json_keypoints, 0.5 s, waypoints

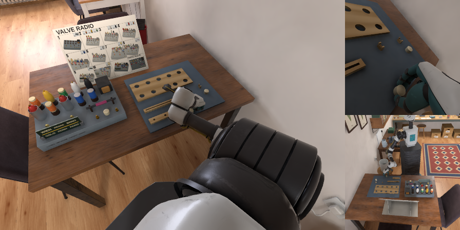R 316 -525 24, 1 0 -100, 0 -100 0, 19, tips 15 28 124, 24 63 125, 7 62 125, -10 41 65, -22 39 58. Base. Head -49 53. Camera 53 -61 698, 38 -45 -81, -75 -66 2
{"arm": {"points": [314.9, -524.9, 144.1, 315.5, -505.5, 24.0, 315.5, -544.9, 24.1], "thumb": [15.4, 28.1, 124.0], "index": [23.7, 62.7, 125.3], "middle": [6.6, 62.4, 125.4], "ring": [-9.8, 40.5, 64.5], "little": [-21.6, 39.5, 58.1]}, "base": [0.0, 0.0, 0.000], "head": [-0.852, 0.918]}

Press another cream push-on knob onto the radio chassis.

{"arm": {"points": [345.3, -495.0, 178.4, 344.0, -482.3, 58.4, 346.6, -506.6, 58.3], "thumb": [15.5, 39.8, 121.3], "index": [22.5, 58.1, 123.4], "middle": [5.6, 56.4, 123.4], "ring": [-9.7, 40.5, 58.7], "little": [-20.5, 39.7, 54.2]}, "head": [-0.853, 0.916]}
